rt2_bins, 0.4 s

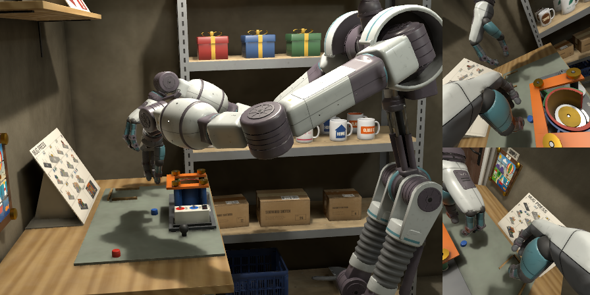R 801 -287 218, 0 0 -100, 90 43 0, 34, tips 21 31 153, 34 85 155, 9 85 155. L 754 -94 148, 1 0 -100, -36 93 0, 32, tips 22 -31 153, 33 -84 155, 9 -84 154. Base. Camera 656 1652 623, -7 -97 -22, -100 8 -3

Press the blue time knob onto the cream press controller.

0 128 128 128 128 128 128 183 128 128 128 128 128 128 128 128 128 133 122 80 128 129 113 182 128 129 128 128 127 128 128 126 128 128 128 128
